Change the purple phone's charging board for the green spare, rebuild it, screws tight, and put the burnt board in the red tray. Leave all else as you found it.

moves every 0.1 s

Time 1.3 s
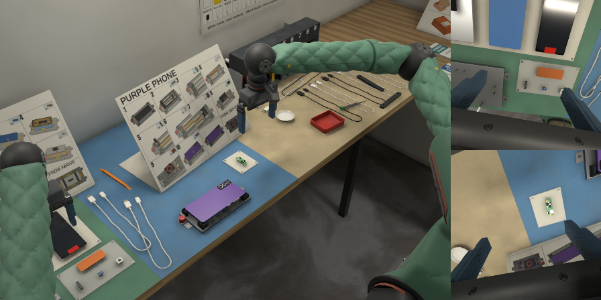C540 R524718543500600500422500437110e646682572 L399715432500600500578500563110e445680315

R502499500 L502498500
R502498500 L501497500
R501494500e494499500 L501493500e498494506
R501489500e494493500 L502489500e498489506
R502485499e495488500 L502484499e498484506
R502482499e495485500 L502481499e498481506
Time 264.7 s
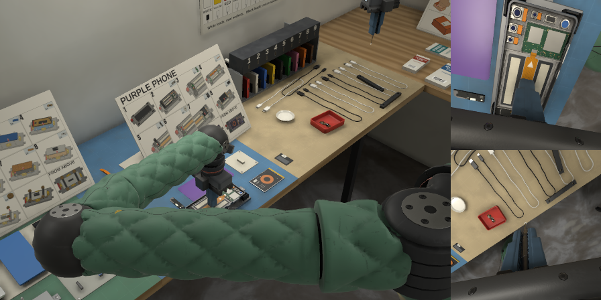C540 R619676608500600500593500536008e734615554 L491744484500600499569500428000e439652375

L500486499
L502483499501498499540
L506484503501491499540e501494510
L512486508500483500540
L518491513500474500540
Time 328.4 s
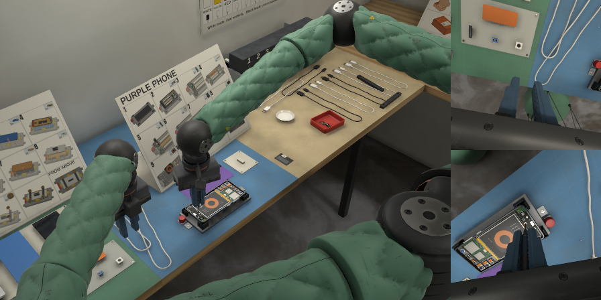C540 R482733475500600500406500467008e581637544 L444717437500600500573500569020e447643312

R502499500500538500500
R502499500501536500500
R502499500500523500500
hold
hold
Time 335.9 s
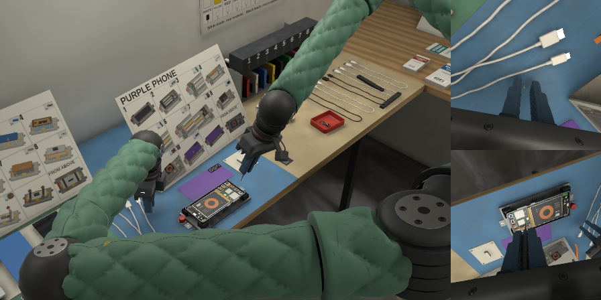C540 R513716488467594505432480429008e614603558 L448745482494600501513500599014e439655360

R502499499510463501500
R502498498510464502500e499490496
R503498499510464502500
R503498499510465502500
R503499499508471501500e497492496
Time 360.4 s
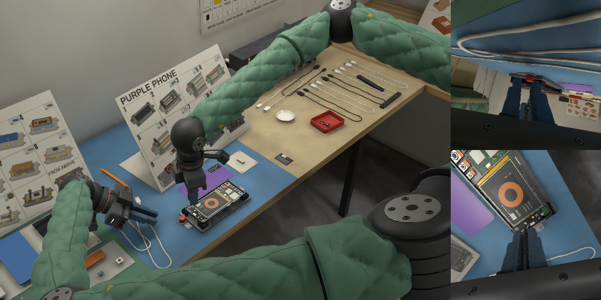C540 R478733477500600500534500406008e579634542 L454742469585553505494500600014e442671350

hold
R501499500501507500500
R501499500501517500500
R501499500500532500500
R502499501500545501500
R502499501500552501500e495502496
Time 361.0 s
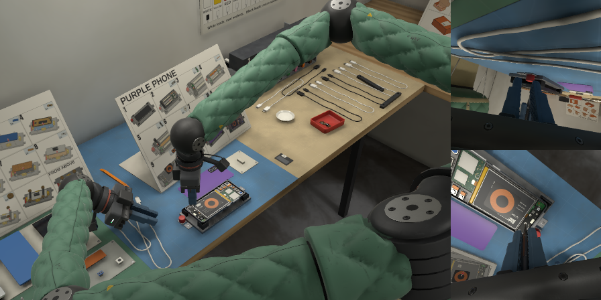C540 R478733477500600500491500400008e579633542 L454742469585553505494500600014e442671350

R502499501500552500500
R502499501500552500500
R502499501500553500500
R502499501500554501500e497502497
R502499500500550501500
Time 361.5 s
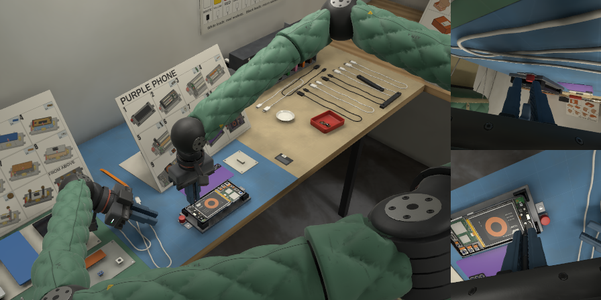C540 R479733478500600500414500449008e579631541 L454742469584553505494500600014e442671350

R502499500500531500500
R502499500500513500500
hold
hold
R502500499500507500500
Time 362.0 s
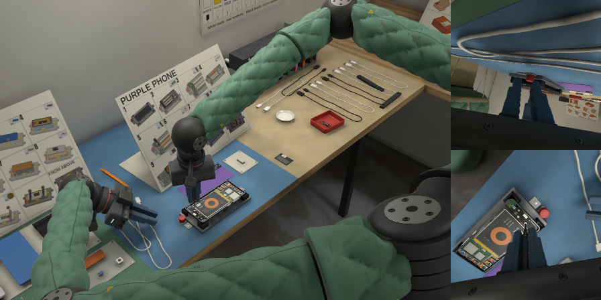C540 R479733478500600500403500475008e579631541 L454742469585553505494500600014e442672350

R502500499500518500500
R502500499500535500500e495503496
R503500499500549500500
R503500499500556501500e494500495
R503500499500557501500
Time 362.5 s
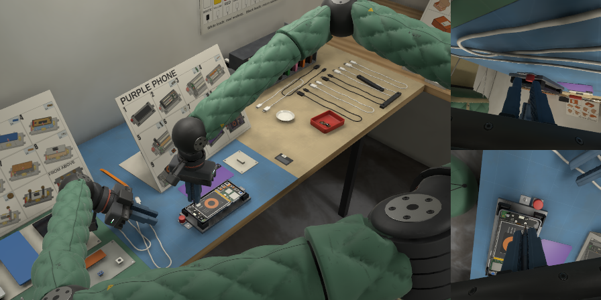C540 R479733478500600500408500539008e578628541 L454742469585553505494500600014e442671350

R502500499500558500500
R502500498500558500500e492500493
R502500498500558501500
R502500498500559501500
R501500498500559501500e493499493
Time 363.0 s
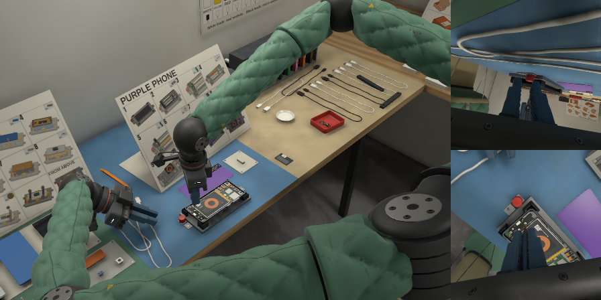C540 R480733477500600500487500599008e577625540 L454742469585553505494500600014e442671350

R501500498500558500500
R500500498500558500500
R500500499500558500500
R500500499500558501500e492496492
R500500499500558501500
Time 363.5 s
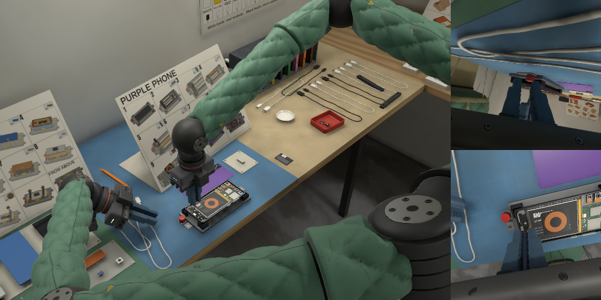C540 R479733476500600500579500561008e576620537 L454742469585553505494500600014e442671350

R500500499501559501500
R500500499501559500500
R500500500500557500500
R500500500500555500500e491496490
R501500500500535500500
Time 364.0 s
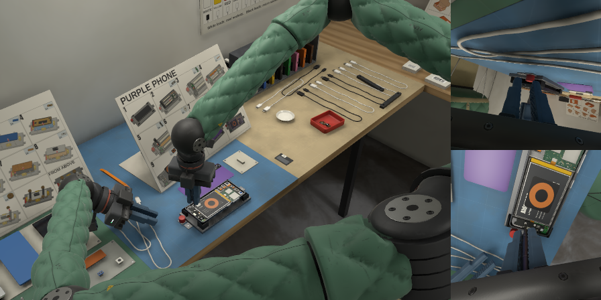C540 R479733476500600500593500464008e573614534 L454742469585553505494500600014e442671350

R501500500
hold
R502500500500500500500
hold
hold
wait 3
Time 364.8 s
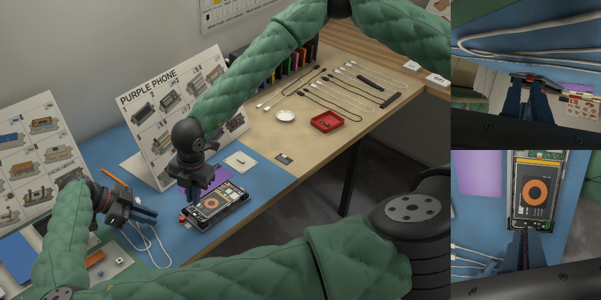C540 R479733476500600500588500453008e573613533 L454742469585553505494500600014e442671350

hold
hold
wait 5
R501498500
R501497500500496500500
R502497500500476501500
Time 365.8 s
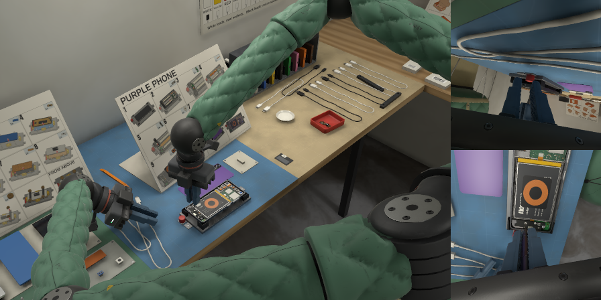C540 R479733476501600500590499457008e573613533 L454742469585553505494500600014e442671350

R503497499500455501500
R503498499501443500500
R503498500501443500500
R503498500500444500500e499518503
R503498500500444500500
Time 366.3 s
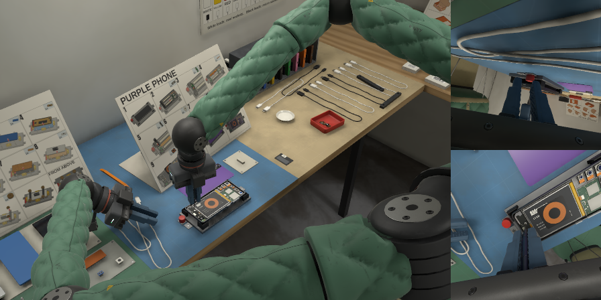C540 R479732476500600500585500552008e575619537 L454742469585553505494500600014e442671350

R503499500500443500500
R502499501500444500500
R502498501500443500500e499516502
R502498501500444500500
R502499501500443500500
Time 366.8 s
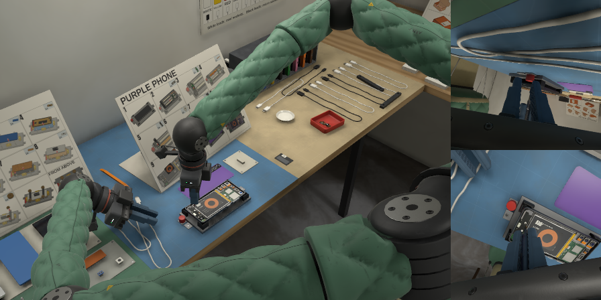C540 R480732477500600500501500600008e577623539 L454742469585553505494500600014e442671350

R501499501500443500500
R500498501500443500500e498514500
R501498501500444500500
R501499501500444500500
R501499500500444500500e497514499
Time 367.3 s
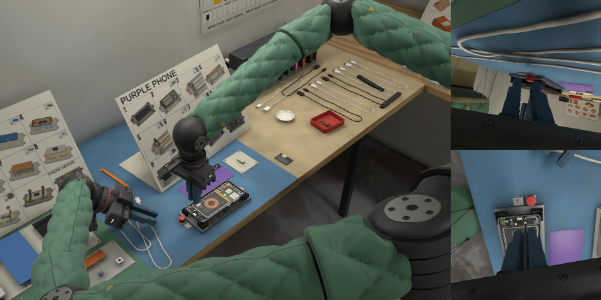C540 R479733478500600500415500553008e578628541 L454742469585553505494500600014e442671350

R500498500500444500500
R500498500500444500500
R500498500500443500500e495511497
R500499500500443500500
R500498499500443500500
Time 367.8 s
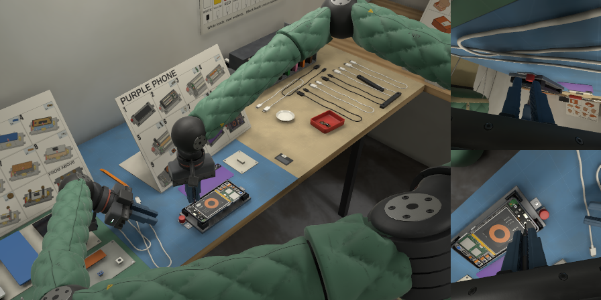C540 R479733478500600500410500457008e579630541 L454742469585553505494500600014e442671350

R501499499500443500500
R500498499500443500500
R500498499500442500500e495508496
R501498499500444500500
R501498499500444500500
